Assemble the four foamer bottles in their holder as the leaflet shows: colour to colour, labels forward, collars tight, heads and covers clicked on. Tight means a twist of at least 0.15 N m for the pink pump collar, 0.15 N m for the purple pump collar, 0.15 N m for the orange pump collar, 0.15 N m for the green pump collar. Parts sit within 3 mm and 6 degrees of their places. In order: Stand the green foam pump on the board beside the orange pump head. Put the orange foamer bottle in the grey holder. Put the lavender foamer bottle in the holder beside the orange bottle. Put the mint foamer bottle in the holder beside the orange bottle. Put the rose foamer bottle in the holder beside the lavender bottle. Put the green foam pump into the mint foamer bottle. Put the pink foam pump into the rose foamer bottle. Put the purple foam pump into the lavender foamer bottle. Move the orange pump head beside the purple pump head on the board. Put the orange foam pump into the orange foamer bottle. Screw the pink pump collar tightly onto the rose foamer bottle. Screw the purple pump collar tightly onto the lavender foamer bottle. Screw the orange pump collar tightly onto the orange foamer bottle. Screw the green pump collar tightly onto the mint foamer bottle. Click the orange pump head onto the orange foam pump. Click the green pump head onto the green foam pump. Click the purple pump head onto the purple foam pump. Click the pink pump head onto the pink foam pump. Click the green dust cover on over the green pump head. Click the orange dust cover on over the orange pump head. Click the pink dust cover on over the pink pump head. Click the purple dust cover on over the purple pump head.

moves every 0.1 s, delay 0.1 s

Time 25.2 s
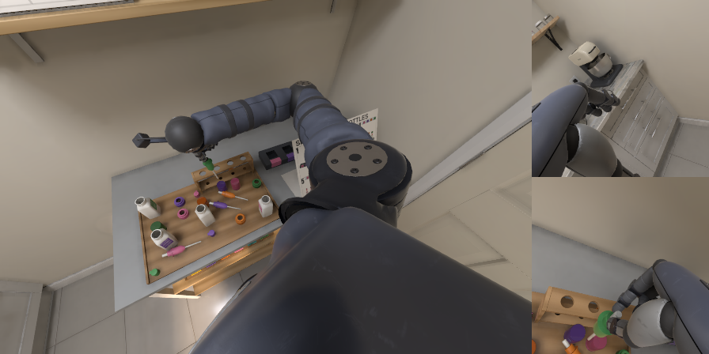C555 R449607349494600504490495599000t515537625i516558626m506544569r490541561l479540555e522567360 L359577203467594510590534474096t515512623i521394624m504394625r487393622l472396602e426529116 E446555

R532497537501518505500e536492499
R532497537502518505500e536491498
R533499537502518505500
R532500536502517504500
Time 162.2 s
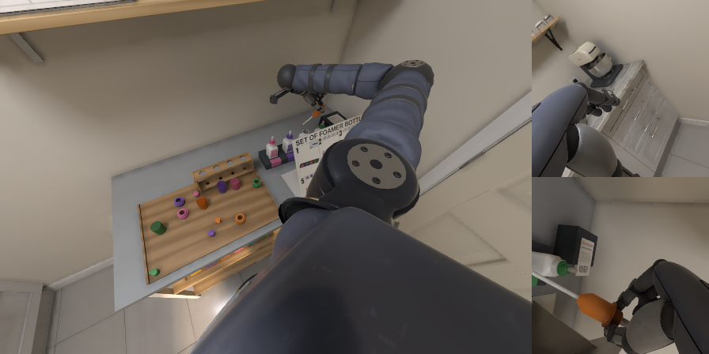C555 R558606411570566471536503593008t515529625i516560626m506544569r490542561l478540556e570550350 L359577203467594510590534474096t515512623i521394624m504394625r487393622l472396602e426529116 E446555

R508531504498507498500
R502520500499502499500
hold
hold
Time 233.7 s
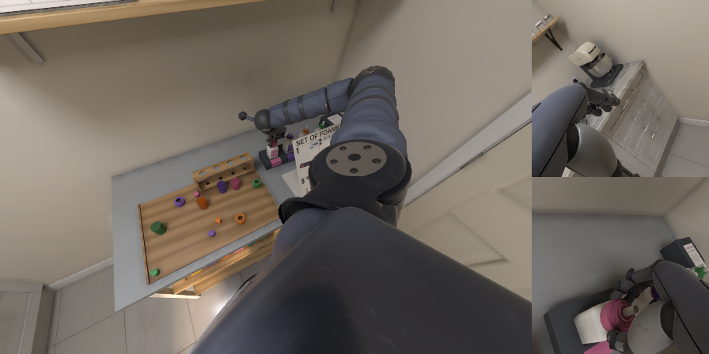C555 R505642399500600500545500589033t510525624i525571625m506574625r490540558l479540553e562555354 L359577203467594510590534474096t515512623i521394624m504394625r487393622l472396602e427529116 E446555

Rt511519495m500486496r500501499l500501499
Rt506512498i498495499m499491498
Rt501502500i500499500m500498500r500500501l500499500
Rt500499500i500501500m500501500r500499501
Rt500498500i500503500m500503500
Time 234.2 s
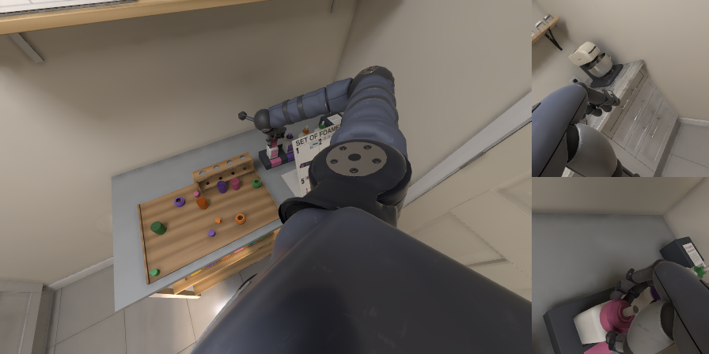C555 R505642399500600500546500589036t510523624i525572625m506575626r490541558l478540552e561555354 L359577203467594510590534474096t515512623i521394624m504394625r487393622l472396602e426529116 E446555

Rt500497500i500504500m500504500
Rt501493500i499506500m500506500r500500501l501500501
Rt503485500i499514500m500513500r500500503l501500503
R500500500t504484500i499515500m500514500r500499504l501499503
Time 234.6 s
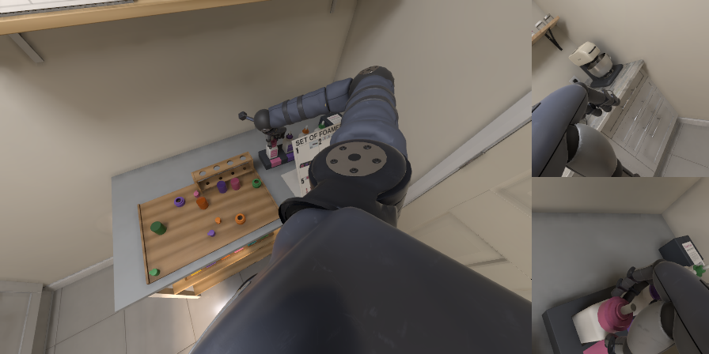C555 R505642399500600500546500589051t511515624i525580625m506583626r490540559l479540553e561555354 L359577203467594510590534474096t515512623i521394624m504394625r487393622l472396602e426529116 E446555

Ri499510500m500508499l500499505
Rt502494500r500500502
Rm500499500r500500502l500500503
Rr500500502
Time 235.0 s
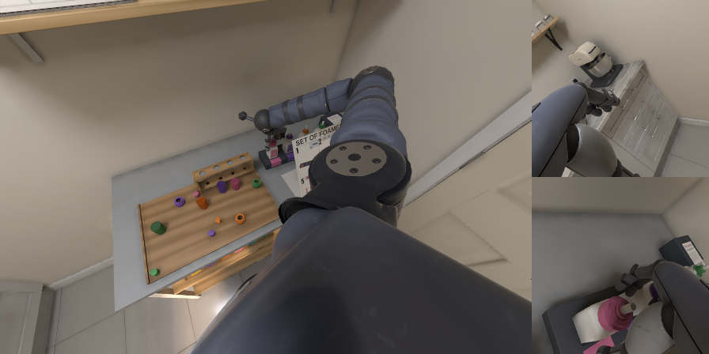C555 R505642399500600500546500589072t515503624i524590625m506590625r490540563l478539558e561555354 L359577203467594510590534474096t515512623i521394624m504394625r487393622l472396602e426529116 E446555

Rr500500502l501500502
Rr500500502
hold
Rr500501501
R500493500
R500476500
R497461498500499500500
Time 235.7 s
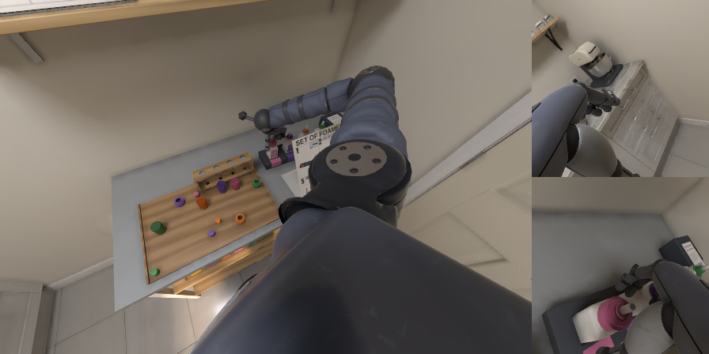C555 R505640399500600500546500589072t515503624i524590625m506590626r490540566l479539560e563554354 L359577203467594510590534474096t515512623i521394624m504394625r487393622l472396602e426529116 E446555

R491455494500495500500
R482458488500492500500
R471468482500489500500
R462481477500486499500
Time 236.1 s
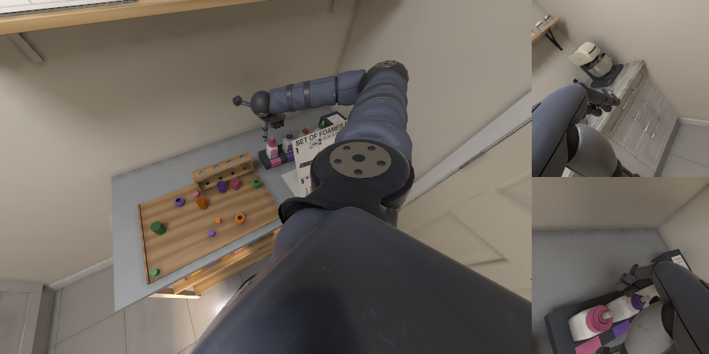C555 R501623397500600500540500592072t515503624i524590625m506590626r490540566l479539560e566552352 L359577203467594510590534474096t515512623i521394624m504394625r487393622l472396602e426529116 E446555

R457492475499485499500
R455498474499485500500e475504511
R455500473500486500500e471502512
R456500472500486501500e469504510
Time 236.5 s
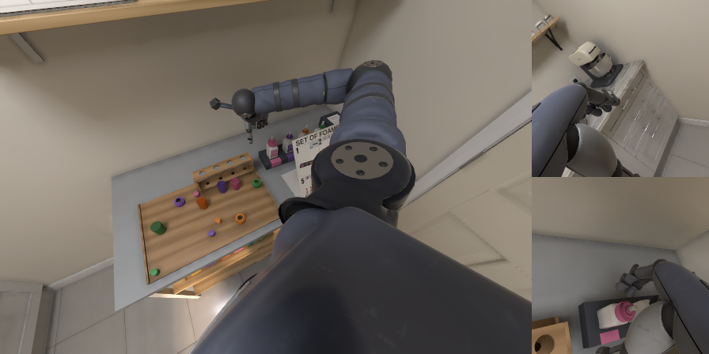C555 R481618384501600500517500599072t515503624i524590625m506590626r490540566l479539560e554553357 L359577203467594510590534474096t515512623i521394624m504394625r487393622l472396602e426529116 E446555

R456500472500486501500
R457501473500485500500
R457500473500485500500
R456500473500486500500
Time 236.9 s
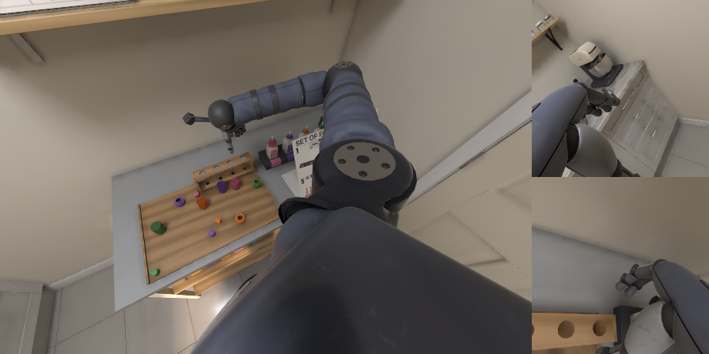C555 R461618372500600500494500600072t515503624i524590625m506590626r490540566l479539560e539556361 L359577203467594510590534474096t515512623i521394624m504394625r487393622l472396602e426529116 E446555

R456500473500486500500e461504503
R456500473500486500500e463501502
R456499473499486501500e462503499
R456500473499485501500e463503497
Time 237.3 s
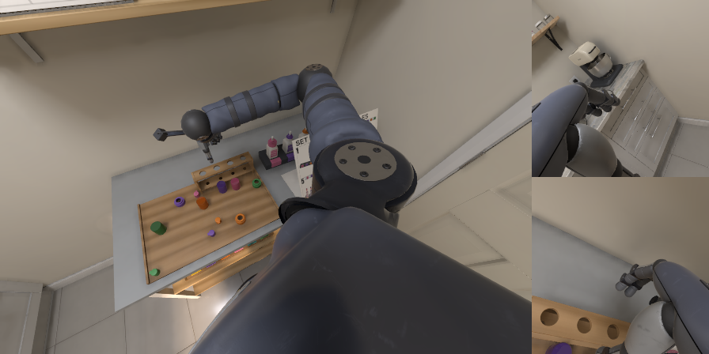C555 R444618362501600500476500597072t515503624i524590625m506590626r490540566l479539560e526557362 L359577203467594510590534474096t515512623i521394624m504394625r487393622l472396602e426529116 E446555

R457500473500485501500e462502495
R457500473500486501500e462502493
R456501473500486500500e462504491
R458507473500485500500e466506490
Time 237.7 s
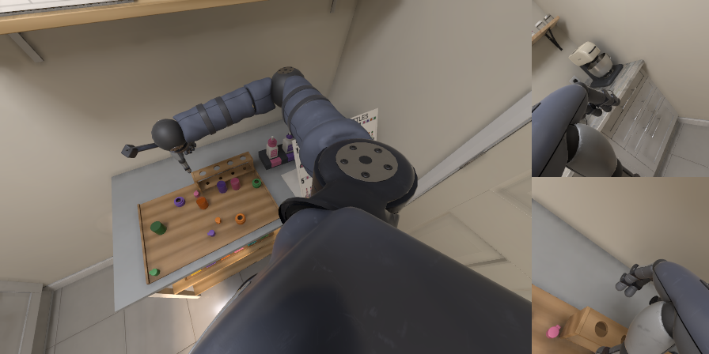C555 R422618348500600500453500588072t515503624i524590625m506590626r490540566l479539560e505559359 L359577203467594510590534474096t515512623i521394624m504394625r487393622l472396602e426529116 E446555

R462518475500485501500e471510489
R469529481500486501500e477514489
R481541488500486501500e487519491
R491549494500488501500e496522493
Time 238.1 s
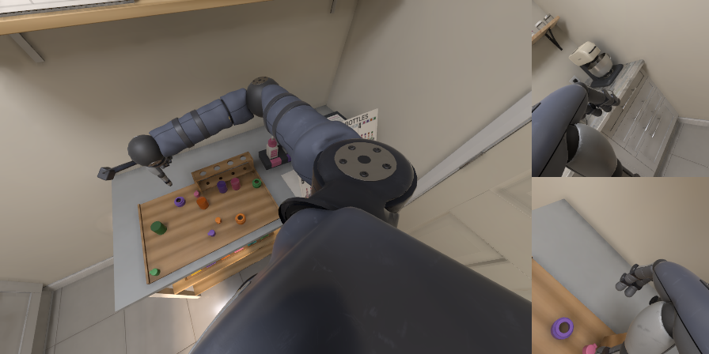C555 R407628339501600500434501575072t515503624i524590625m506590626r490540566l479539560e495565354 L359577203467594510590534474096t515512623i521394624m504394625r487393622l472396602e427529116 E446555

R498552499500493501500e499524493
R501551501500497501500e499525492
R502550501e499525491
R501541500
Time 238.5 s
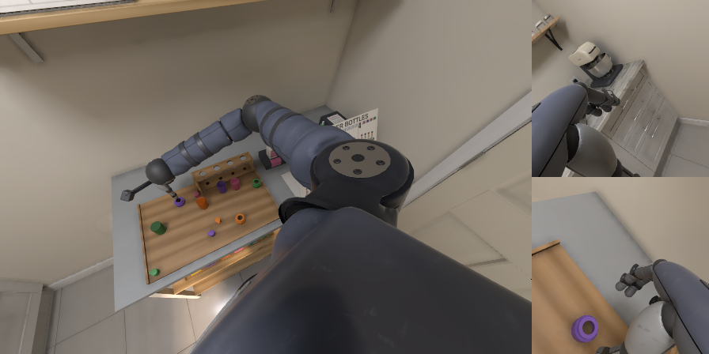C555 R405650338500600500427500568072t515503624i524590625m506590626r490540566l479539560e493575350 L359577203467594510590534474096t515512623i521394624m504394625r487393622l472396602e426529116 E446555

R501522500500500500500
hold
hold
hold
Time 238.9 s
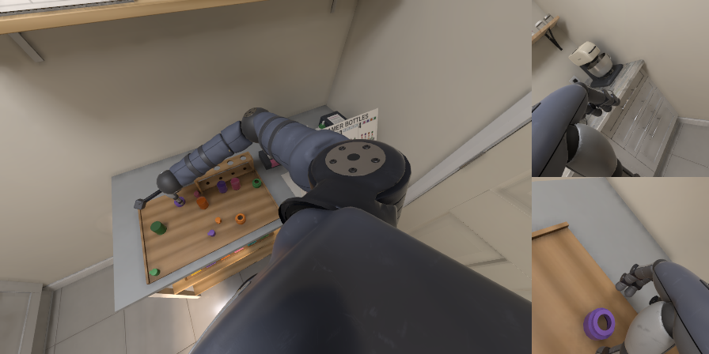C555 R405658338500600500427500568072t515503624i524590625m506590626r490540566l479539560e493578349 L359577203467594510590534474096t515512623i521394624m504394625r487393622l472396602e426529116 E446555

hold
R501509499t500504500i500498500m500498500
R501517498t500512500i500490500m500489500
R501519498500499500500t500513500i500488500m500488500
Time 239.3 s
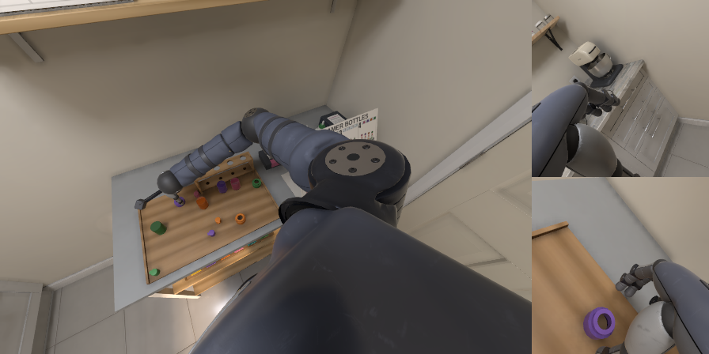C555 R405659338500600500427500568071t515504624i524590625m506590626r490540566l479539560e493579348 L359577203467594510590534474096t515512623i521394624m504394625r487393622l472396602e426529116 E446555

R501517499t500512500i500489500m500488500
R501513500t500510500i500488500m500488500
R500508500500500501500t500509500i500493500m500494500
R500504500t500507500i500494500m500494500
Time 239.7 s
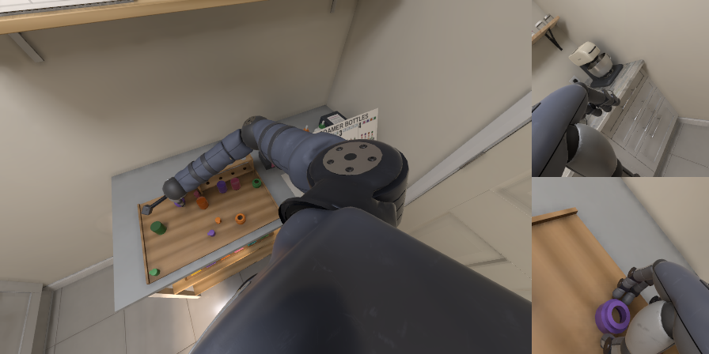C555 R406667337500600500426500568038t515520624i524573626m506573626r490540566l479539560e492584346 L359577203467594510590534474096t515512623i521394624m504394625r487393622l472396602e426529116 E446555

Rt501503499i500497499m500497498
Rt502515497i499491498m500491497r500500498l500500498
Rt503527492i498486496m499486495r500500497l500500497
Rt503531490i498485496m499486495
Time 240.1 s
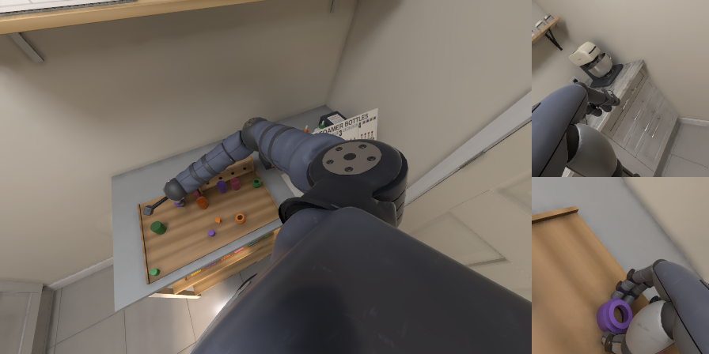C555 R405668337500600500426500568035t515521624i524571625m506570625r490540565l479539559e493584346 L359577203467594510590534474096t515512623i521394624m504394625r487393622l472396602e426529116 E446555

Rt503532490i498483496m499484495r500500497l501500497
Rt503531490r500500497
Rt503530491m500485495l501501498
Rt502527492i499485496m500487495r500500497l500500498
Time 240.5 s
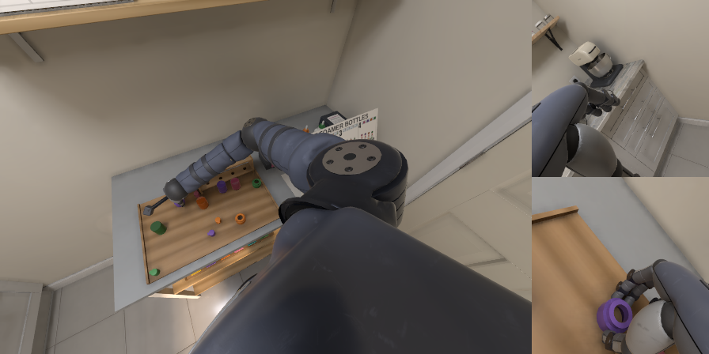C555 R405668337500600500426500568033t515522624i523571625m505569625r491540561l479539555e493584346 L359577203467594510590534474096t515512623i521394624m504394625r487393622l472396602e426529116 E446555

Rt502524493i499487496m501489496l500500498
R500498500t501519495i499489497m500491497r499501497l500500498
R500486500t501518496i499490498m500492498l500501498e500490505
R500471501t501517496i499491498e503482510
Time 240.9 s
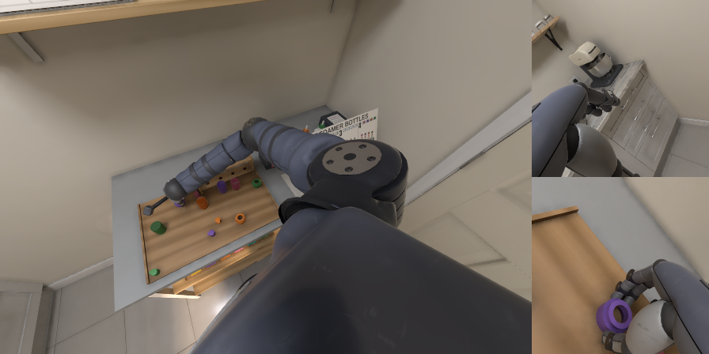C555 R406667337500600500426500568034t515521624i524570625m506569625r490540558l479540553e493584346 L359577203467594510590534474096t515512623i521394624m504394625r487393622l472396602e426529116 E446555

R500458500r500501499l500501499e504478512
R500451500l500501499e505475513
R500447500t501519496i498490498m500491497r500501499e504473512
R501447501500501499500t501521495i498489498m500490497r500501499l500501499e506473511
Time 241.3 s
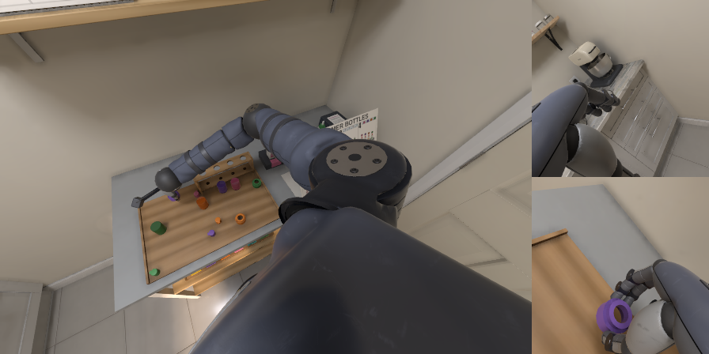C555 R405647337499600500426499568034t515521624i524570625m506570626r490542557l478541551e495571352 L359577203467594510590534474096t515512623i521394624m504394625r487393622l472396602e426528116 E446555

R506448504500502499500r500502499e508475510
R513451507500503500500i499489497e514476511
R525461514500503500500e525479513
R535473521499503499500t501520495e536483514
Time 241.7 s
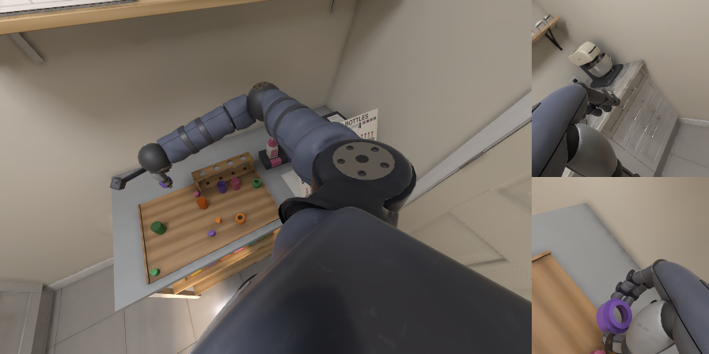C555 R410626340499600500429499570034t515521624i524570625m506570626r490543556l478542551e502561358 L359577203467594510590534474096t515512623i521394624m504394625r487393622l472396602e427529116 E446555

R542486526499503499500e545488513
R545495527500504500500
R546499527500504500500
R546500527500503500500t502521495
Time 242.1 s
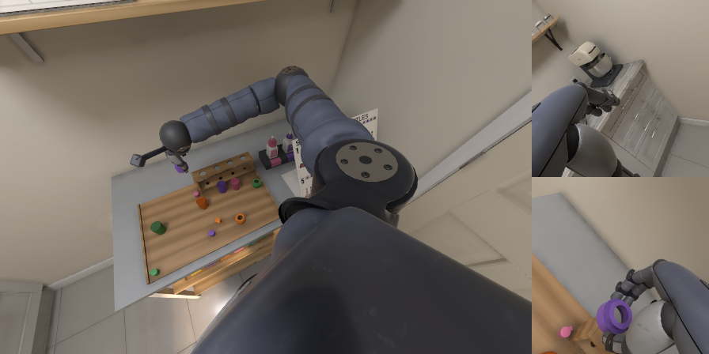C555 R428620350499600500433500574034t514521624i524570625m506570626r490544556l478542551e523558362 L359577203467594510590534474096t515512623i521394624m504394625r487393622l472396602e426529116 E446555

R546500527500503500500
R546500527500504499500
R546500527500504499500
R545501527499503500500
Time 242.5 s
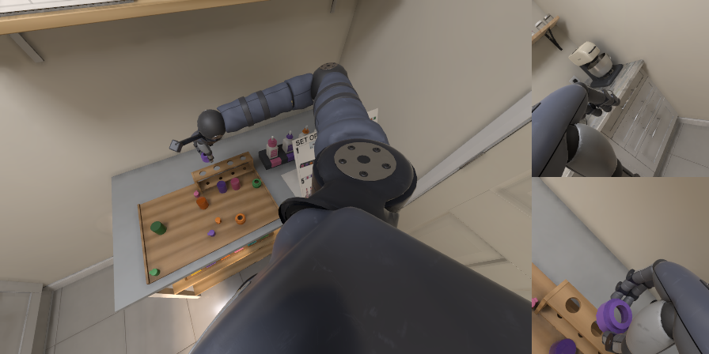C555 R449620363500600500437500577034t514521624i524570625m506570626r490544556l478542551e545555360 L359577203467594510590534474096t515512623i521394624m504394625r487393622l472396602e426529116 E446555

R545501527499503500500
R546500527500504500500
R546500527500504500500
R546500527500503499500
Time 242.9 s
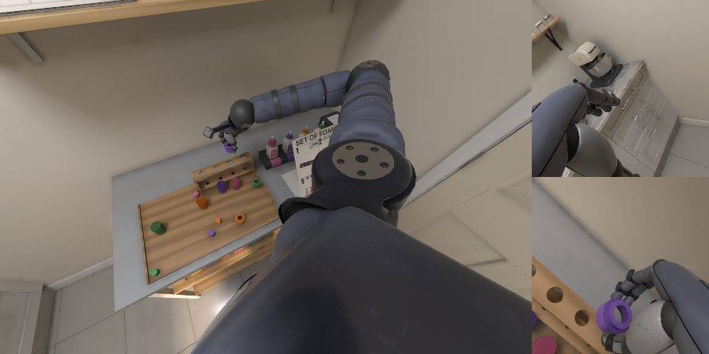C555 R469620374499600500441500581034t514521624i524570625m506570626r490544556l478542551e565552353 L359577203467594510590534474096t515512623i521394624m504394625r487393622l472396602e426528116 E446555

R546500528500503499500
R546500528500504500500
R546500527500504500500e529492480
R545500527500503500500e526494480
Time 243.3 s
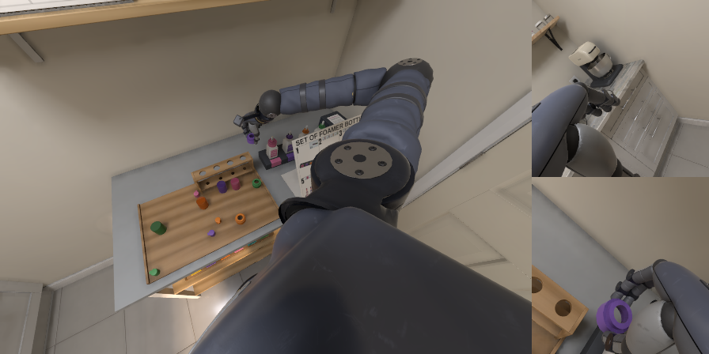C555 R487620385500600500445500583034t514521624i524570625m506570626r490544556l478542551e576548346 L359577203467594510590534474096t515512623i521394624m504394625r487393622l472396602e426528116 E446555

R545500527500503500500e522495481
R546500527500504500500e519495482
R546502527501504500500e516497484
R544506526501504500500e511496488
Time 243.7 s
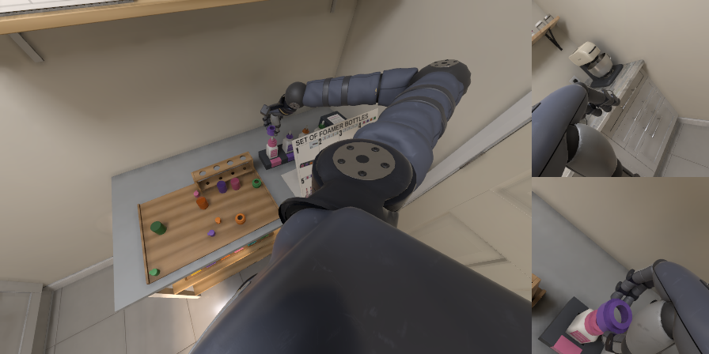C555 R510620399500600500450500586034t514521624i524570625m506570626r490544556l478542551e587545336 L359577203467594510590534474096t515512623i521394624m504394625r487393622l472396602e426528116 E446555

R540516523500504500500
R533528519500503500500
R519534512
R506532505
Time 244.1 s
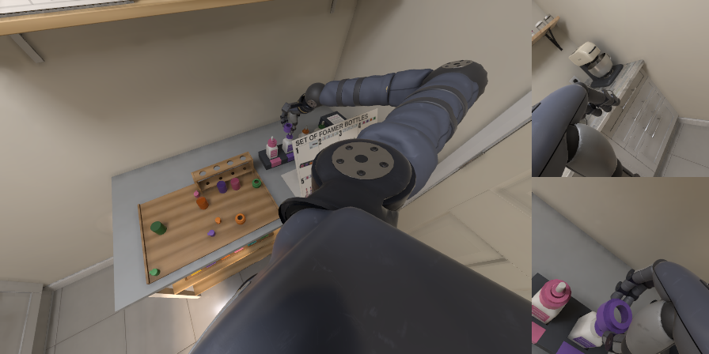C555 R526630408500600500454500589034t514521624i524570625m506570626r490544556l478542551e587545336 L359577203467594510590534474096t515512623i521394624m504394625r487393622l472396602e426529116 E446555

R500519500
R500506499
hold
hold
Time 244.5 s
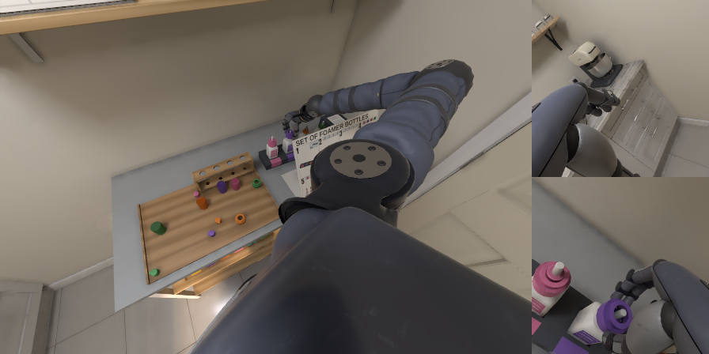C555 R526637408500600500454500589034t514521624i524570625m506570626r490544556l478542551e585546338 L359577203467594510590534474096t515512623i521394624m504394625r487393622l472396602e426529116 E446555

Rt503521495
hold
R500500502
R500501504500500499500
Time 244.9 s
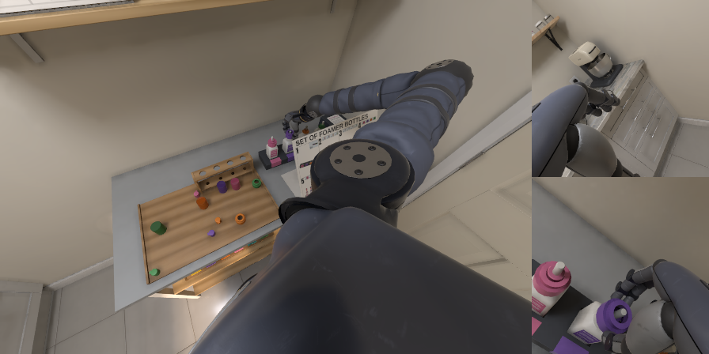C555 R526637408500600500454500589034t515521624i524570625m506569626r490544556l478542551e585546338 L359577203467594510590534474096t515512623i521394624m504394625r487393622l472396602e426529116 E446555

R500503504
R500504502
R500505500
R500505500
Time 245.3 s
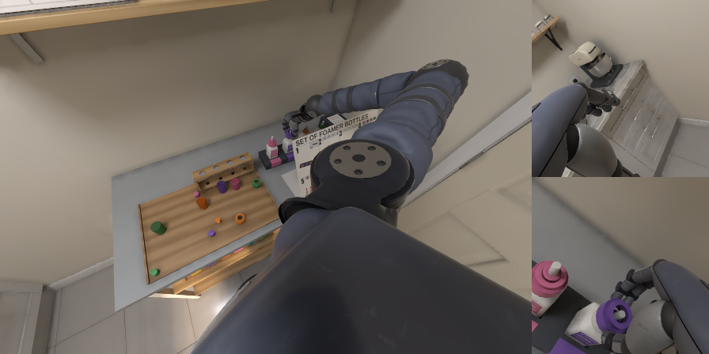C555 R526638410501600500454500589034t516521624i524570625m506569626r490544556l478542551e584546339 L359577203467594510590534474096t515512623i521394624m504394625r487393622l472396602e426529116 E446555

R500504500
hold
R500502499
R500503500
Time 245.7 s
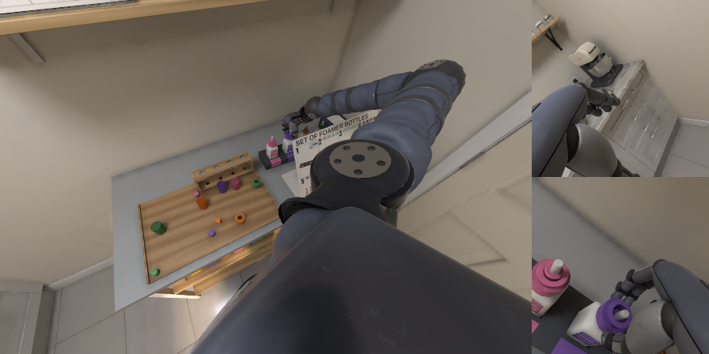C555 R526639410501600500454500589034t516521624i524570625m506569625r490544556l478542551e583546340 L359577203467594510590534474096t515512623i521394624m504394625r487393622l472396602e426529116 E446555

R500504500
hold
Rt501522495
R501503500
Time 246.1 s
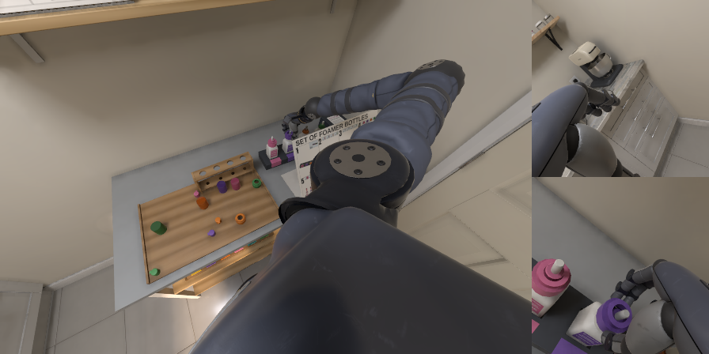C555 R526639410501600501454500589034t516521624i524570625m506569625r490544556l478542551e583547340 L359577203467594510590534474096t515512623i521394624m504394625r487393622l472396602e426529117 E446555

hold
hold
R500502501
hold
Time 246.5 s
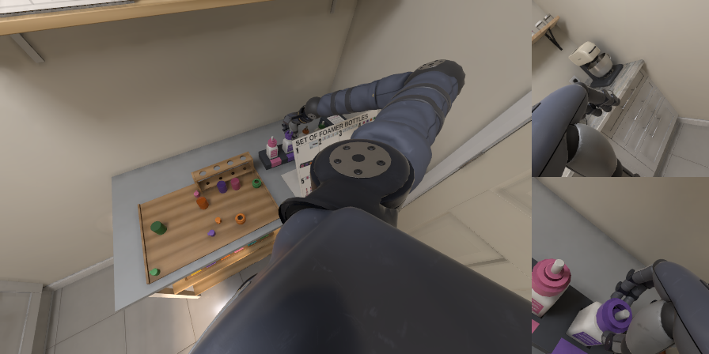C555 R526639410501600500454500589034t515521624i524570625m506569625r490544556l478542551e583547340 L359577203467594510590534474096t515512623i521394624m504394625r487393622l472396602e426529116 E446555

R500502500
hold
R500502499
hold
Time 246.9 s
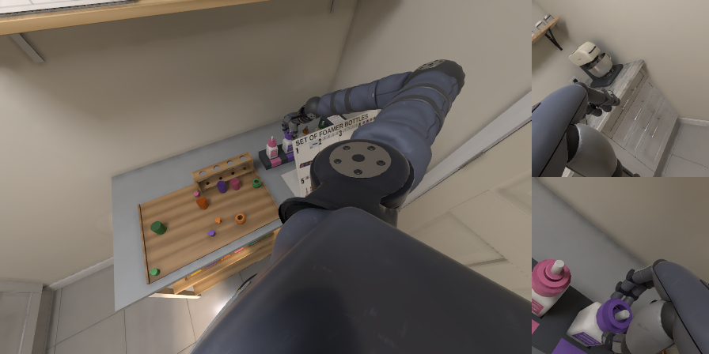C555 R526639410501600500454500589034t515521624i524570625m506569625r490544556l478542551e583546340 L359577203467594510590534474096t515512623i521394624m504394625r487393622l472396602e426529116 E446555

R501502499
R502502499
R502502500
R502502501
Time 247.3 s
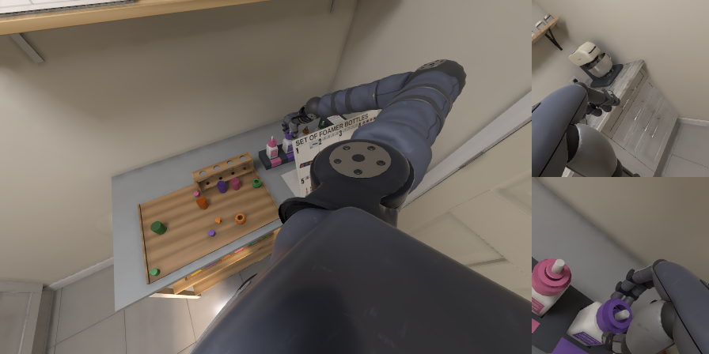C555 R526639409501600500454500589034t515521624i524570625m506569625r490544556l478542551e584546340 L359577203467594510590534474096t515512623i521394624m504394625r487393622l472396602e426529116 E446555

hold
R500502501
hold
R499502501
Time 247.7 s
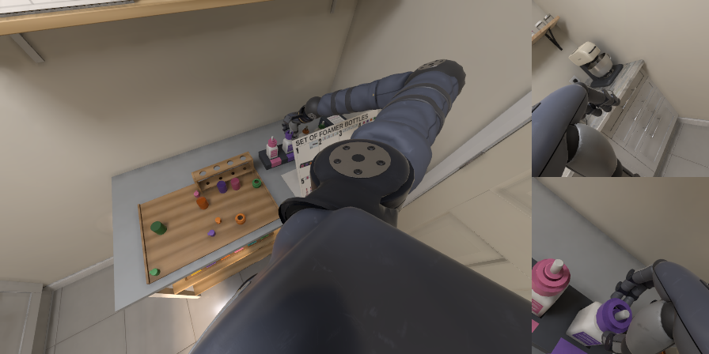C555 R526639410501600500454500589034t515521624i524570625m506569625r490544556l478542551e583546340 L359577203467594510590534474096t515512623i521394624m504394625r487393622l472396602e426529116 E446555

R500503500
hold
hold
R501498500
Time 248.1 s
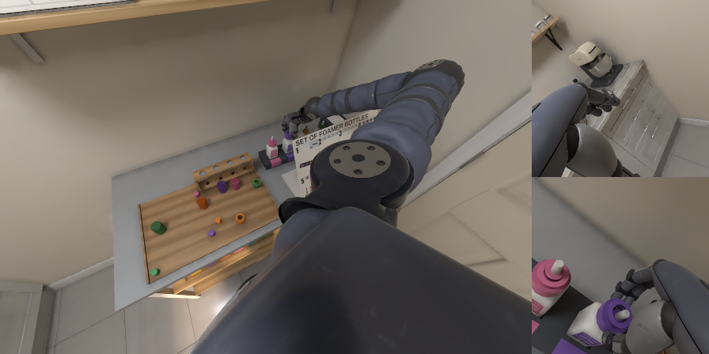C555 R526639410501600500454500589034t515521624i524570625m506569625r490544556l478542551e583546340 L359577203467594510590534474096t515512623i521394624m504394625r487393622l472396602e426529116 E446555

R501492499
R501489500
R500489500
R500495500
